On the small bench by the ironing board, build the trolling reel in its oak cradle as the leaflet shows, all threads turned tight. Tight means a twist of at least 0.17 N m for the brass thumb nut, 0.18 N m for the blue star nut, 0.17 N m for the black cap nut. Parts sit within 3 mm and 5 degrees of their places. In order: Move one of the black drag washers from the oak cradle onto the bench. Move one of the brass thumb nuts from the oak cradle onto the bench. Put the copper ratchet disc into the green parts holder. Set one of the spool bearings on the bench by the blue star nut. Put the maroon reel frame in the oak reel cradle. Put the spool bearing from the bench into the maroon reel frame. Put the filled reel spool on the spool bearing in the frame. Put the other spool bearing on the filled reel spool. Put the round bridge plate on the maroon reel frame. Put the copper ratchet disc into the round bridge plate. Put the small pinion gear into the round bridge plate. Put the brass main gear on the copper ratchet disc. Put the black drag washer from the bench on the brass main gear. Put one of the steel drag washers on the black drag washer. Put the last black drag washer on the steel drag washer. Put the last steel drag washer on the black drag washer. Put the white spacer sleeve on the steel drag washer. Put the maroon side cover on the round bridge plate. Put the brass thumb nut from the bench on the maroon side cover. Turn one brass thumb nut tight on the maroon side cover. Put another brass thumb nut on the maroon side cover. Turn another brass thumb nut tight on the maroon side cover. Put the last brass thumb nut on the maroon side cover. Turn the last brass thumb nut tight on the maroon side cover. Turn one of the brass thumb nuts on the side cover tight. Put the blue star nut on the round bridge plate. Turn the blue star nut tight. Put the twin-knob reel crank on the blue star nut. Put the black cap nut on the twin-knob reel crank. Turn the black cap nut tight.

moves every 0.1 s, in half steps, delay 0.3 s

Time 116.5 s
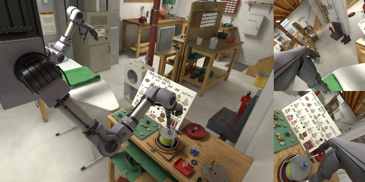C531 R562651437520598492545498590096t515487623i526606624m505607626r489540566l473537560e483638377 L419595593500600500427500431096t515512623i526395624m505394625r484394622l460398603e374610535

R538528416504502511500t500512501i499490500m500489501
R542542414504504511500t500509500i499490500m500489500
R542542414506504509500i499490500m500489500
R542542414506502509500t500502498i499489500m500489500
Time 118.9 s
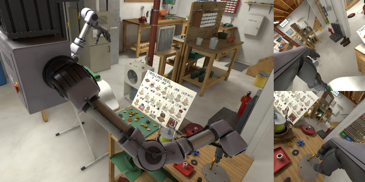C531 R612665387500600500549500587020t515529624i522564625m505564625r489540566l473538560e521616346 L446595589500600500427500431096t515512623i526395624m505394625r484394622l460398603e399610531

hold
hold
hold
hold
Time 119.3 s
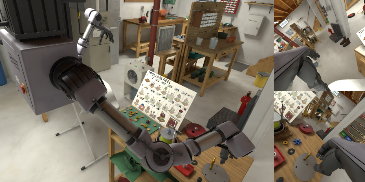C531 R615665387499600500549500587020t515529624i522564625m505564625r489540566l473538560e527616345 L450595588500600500427500431096t515512623i526395624m505394625r484394622l460398603e405609530

R500522498
R501546496500502500500
R499562496
R499566496
R500570498
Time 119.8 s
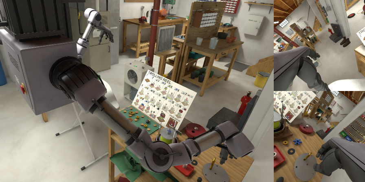C531 R615666386500600500549500587020t515529624i522564625m505564625r489540566l473538560e527616346 L450595588500600500427500431096t515512623i526395624m505394625r484394622l460398603e405610530

R500570500
R500568502
R502564500500502498500
R502550500
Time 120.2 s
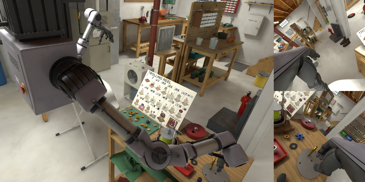C531 R615680386499600500550500587020t515529624i522564625m505564625r489540566l473538560e527620351 L450595588500600500427500431096t515512623i526395624m505394625r484394622l460398603e405610530

R500536500
R500516500
hold
hold
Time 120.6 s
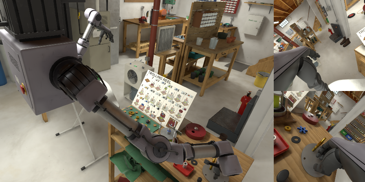C531 R615693386500600500551500586020t515529624i522564625m505564625r489540566l473538560e528621360 L450595588500600500427500431096t515512623i526395624m505394625r484394622l460398603e405610530

Rt500501500i500499500m500498500
Rt500504500i500495500m500495500
hold
Rt500504500i500495500m500495500
Rt500504500i500495500m500495500
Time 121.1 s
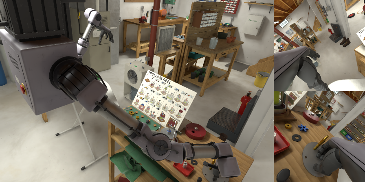C531 R615695386500600500551500586019t515530624i522564625m505564625r489540566l473538560e529621362 L450595588500600500427500431096t515512623i526395624m505394625r484394622l460398603e405610530

Rt500504500i500495500m500495500
Rt500504500i500495500m500495500
Rt500504500i499495500m500495500
Rt500504500i500495500m500496500
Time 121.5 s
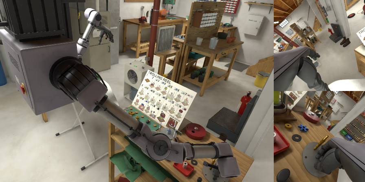C531 R615696386500600500551500586009t515534624i521558625m505558625r489540566l473538560e529621362 L450595588500600500427500431096t515512623i526395624m505394625r484394622l460398603e405610530

Rt500504500
Rt500504500
Rt500505499i500496499m500497499r500500499l500500499
Rt501512496i499493497m500494497r500500497l500500497
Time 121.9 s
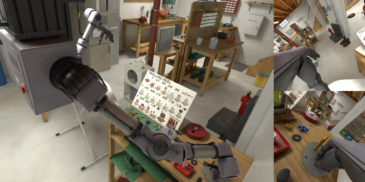C531 R615696386500600500551500586000t515539624i521553626m505552626r489540566l473538560e529621362 L450595588500600500427500431096t515512623i526395624m505394625r484394622l460398603e405610530

Rt501511496m500495497
Rt500503499i500498499m500500499r500500497
Ri500497499m500500499r500500497l500500498
Rt501503499m500499500l500500498
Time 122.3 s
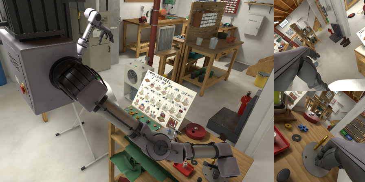C531 R615695386500600500551500586000t515541624i521551626m505549625r489540565l473538559e529621362 L450595588500600500427500431096t515512623i526395624m505394625r484394622l460398603e405610530

Rr500501498l500501498
R498500500
hold
hold
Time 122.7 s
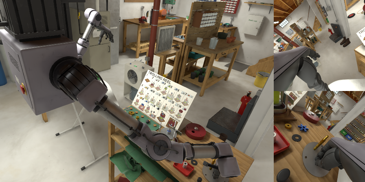C531 R615695386500600500551500586000t515541624i521552626m505550624r489540561l473538556e529621362 L450595588500600500427500431096t515512623i526395624m505394625r484394622l460398603e405610530

Rt500503499i500497499
hold
R500500500
hold
R500486500t501504499
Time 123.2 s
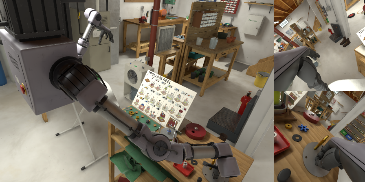C531 R615696386500600500551500586000t515541624i521551626m505549625r488541560l473539555e529621361 L450595588500600500427500431096t515512623i526395624m505394625r484394622l460398603e405610530

R500466500
R500438498
R500416498
R498400500t500504499
R496394503r500500501
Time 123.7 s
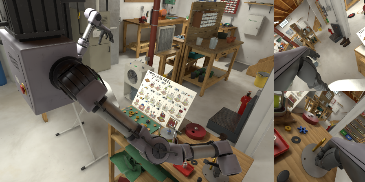C531 R615691386500600500551500586000t515541624i521551626m505549625r488541560l473539555e527622358 L450595588500600500427500431096t515512623i526395624m505394625r484394622l460398603e405610530

R484396513
R468404526500504502500l500500501
R444424542500508502500
R428448555502510502500
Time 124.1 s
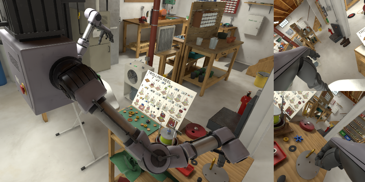C531 R614670386501600500551500586000t515541625i521552626m505549625r489541561l473539555e526619346 L450595588500600500427500431096t515512623i526395624m505394625r484394622l460398603e405609530

R418470565502510502500
R414478567502510502500
R413482570502512500500
R412484568500512500500
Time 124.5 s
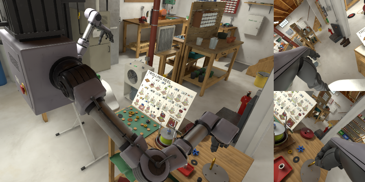C531 R602656395500600500556500583000t515541625i521552626m505549625r489541561l473539556e522614333 L450595588500600500427500431096t515512623i526395624m505394625r484394622l460398603e405609530

R411486570500512502500
R413484570500512502500
R414482569500512502500
R414482567500510500500
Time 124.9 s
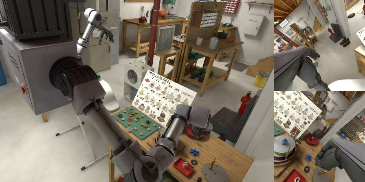C531 R584652410501600500562500578000t515541625i521552626m505549625r489541561l473539556e516618330 L450595588500600500427500431096t515512623i526395624m505394625r484394622l460398603e405610530

R414486567500510500500
R416492567500510502500
R440510551498508502500
R471532523
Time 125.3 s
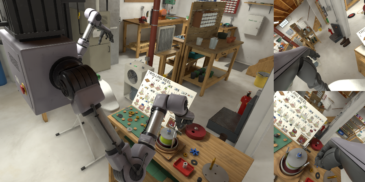C531 R566648424501600500569499573000t515541625i521552626m505549625r489541561l473539556e507636346 L450595588500600500427500431096t515512623i526395624m505394625r484394622l460398603e405610530

R491534506
R498518500
R500504502
hold
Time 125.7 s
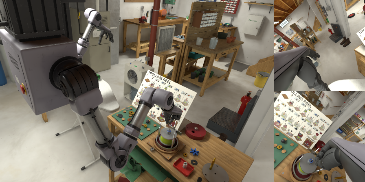C531 R555652432500600500572500569000t515541625i521552626m505549625r489541561l473539556e491650370 L450595588500600500427500431096t515512623i526395624m505394625r484394622l460398603e405610530

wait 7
Rt501503499
Rt500501499i500500499m500502500r500500501l500499501
Rt500494500i501507501m500509501r500499503l500499502
Rt500489500i501507499m500512501r500499504l500499503
Rt500489500i501513500m500513500r500499504l500500503
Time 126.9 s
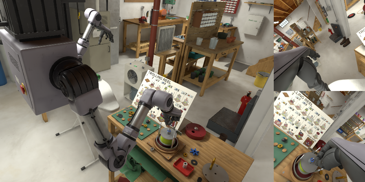C531 R555653432500600500572500569000t515541625i521552626m505549625r489541561l473539556e489651371 L450595588500600500427500431096t515512623i526395624m505394625r484394622l460398603e405610530

Ri501508500r500500502
hold
Ri500501500
hold
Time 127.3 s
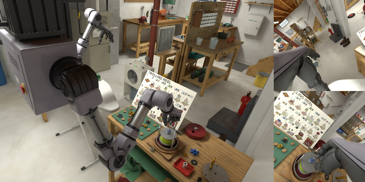C531 R555653432500600500572500569015t515531624i522561625m505562625r489540566l473538559e489651371 L450595588500600500427500431096t515512623i526395624m505394625r484394622l460398603e405610530

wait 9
R500476500
R506454497500502500500
R532458484500512500500
R561480465500524500500
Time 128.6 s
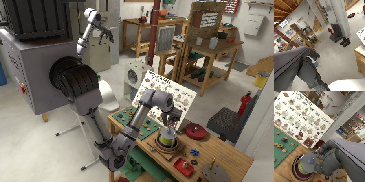C531 R555653432500600500572500569020t515530624i522564625m505565625r489540566l473538560e489651371 L450595588500600500427500431096t515512623i526395624m505394625r484394622l460398603e405610530

R581508452500534500500
R593528448500538500500
R591540450500538500500
R593542448502538498500
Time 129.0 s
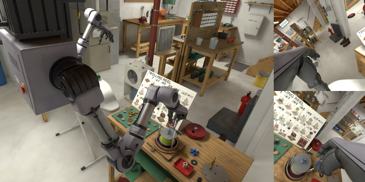C531 R564646427500600500580500560020t515529624i522564625m505565625r489540566l473538560e498647367 L450595588500600500427500431096t515512623i526395624m505394625r484394622l460398603e405610530

R594544445500538498500
R594544445500538498500
R594544447500540498500
R593544448500540498500
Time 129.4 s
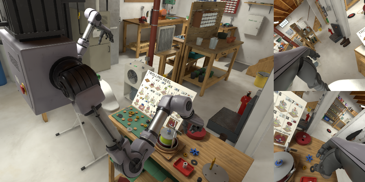C531 R583654416499600500593500537020t515529624i522564625m505565625r489540566l473538560e506641358 L450595588500600500427500431096t515512623i526395624m505394625r484394622l460398603e405610530

R593542450500538498500
R587542453500536498500
R563542465500526498500
R537540479498516498500
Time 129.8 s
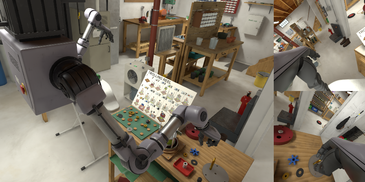C531 R603662405499600501600501510020t515529624i522564625m505565625r489540566l473538560e512637359 L450595588500600500427500431096t515512623i526395624m505394625r484394622l460398603e405610530

R515526491
R504512499500502498500
hold
hold
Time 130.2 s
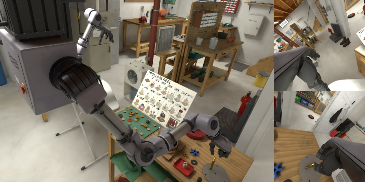C531 R614670399499600500600501493020t515529624i522564625m505565625r489540566l473538560e517635365 L450595588500600500427500431096t515512623i526395624m505394625r484394622l460398603e405610530

hold
hold
hold
R502518500498502500500
R504536499498504498500
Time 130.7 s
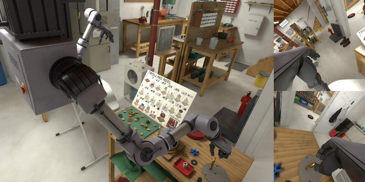C531 R615671399500600500600500493020t515529624i522564625m505565625r489540566l473538560e516635366 L450595588500600500427500431096t515512623i526395624m505394625r484394622l460398603e405610530

R502550500
R502556500
R500560500500500500500
R500558500
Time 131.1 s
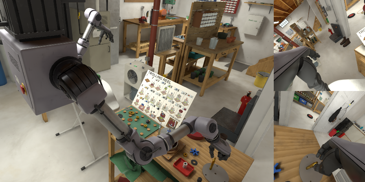C531 R615676398500600500600500491020t515529624i522564625m505565625r489540566l473538560e516636368 L450595588500600500427500431096t515512623i526395624m505394625r484394622l460398603e405610530

R498556500
R500552500
R500540502
R500528500
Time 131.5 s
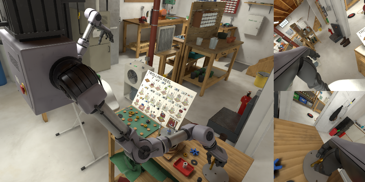C531 R615688398500600500600500491020t515529624i522564625m505565625r489540566l473538560e514637371 L450595588500600500427500431096t515512623i526395624m505394625r484394622l460398603e405610530

R500512500
hold
hold
Rt500501500i500498500m500499500
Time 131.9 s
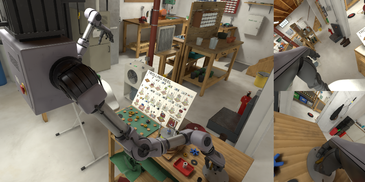C531 R615696398500600500600500491020t515529624i522564625m505565625r489540566l473538560e514638374 L450595588500600500427500431096t515512623i526395624m505394625r484394622l460398603e405610530

Rt500505500i499495500m500495500
hold
Ri499494500m500495500
Rt500499500i499494500m500495500
Ri499494500m500495500
Ri499494500m500495500
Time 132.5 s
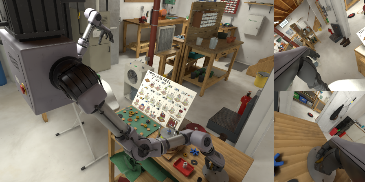C531 R615696399500600500600500491013t515532624i522560626m505561625r489540566l473538560e514638374 L450595588500600500427500431096t515512623i526395624m505394625r484394622l460398603e405610530

Rm500495500
Rt500501500i500498499m500497500
Rt501508498i500495498m500497498r500500499l500500499
Rt502515496i499493497m500495497r500500497l500500497
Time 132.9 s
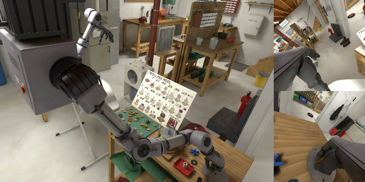C531 R615696399500600500600500491008t515532624i521554626m505555625r489540566l473538560e514638374 L450595588500600500427500431096t515512623i526395624m505394625r484394622l460398603e405610530

Rt502519493i499491496m500493495
Rt501515495i499493497m500494497r500500497
Ri499492497m500493497r500500497l500500498
Rl500500498
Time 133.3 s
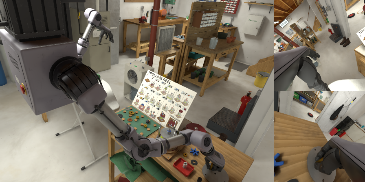C531 R615696399500600500600500491004t515534624i521551625m505553625r489540564l473538558e514638374 L450595588500600500427500431096t515512623i526395624m505394625r484394622l460398603e405610530

Rt502514496r500500497l500500498
Rm500493496r500501497l500500498
R500496500
R500480500r500501497l500501498
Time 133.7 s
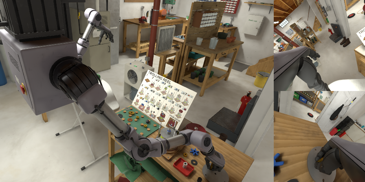C531 R615696399500600500600500491003t515534624i521551625m505553625r489540561l473538555e514638374 L450595588500600500427500431096t515512623i526395624m505394625r484394622l460398603e405610530

R502458500
R502430498t502515495m500492496r500501498l500501498
R502408498
R500396500t502517494i499491496m500491495r500502499l500501499
